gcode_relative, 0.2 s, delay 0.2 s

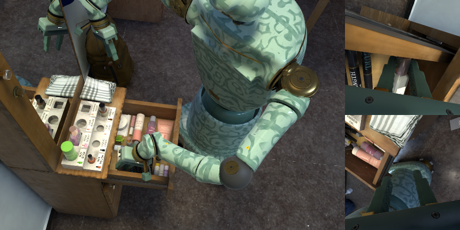R 408 -346 256, 1 41 -91, -7 -91 -41, 36. L 616 -20 72, 46 -32 -83, 67 -50 56, 22. Base. Camera 801 358 1133, -39 -35 -85, -75 65 8

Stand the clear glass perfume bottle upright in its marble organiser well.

T2 G91 G1 X-13.8 Y9.3 Z23.6 A0.4 B-5.4 C-4.3 S13.7
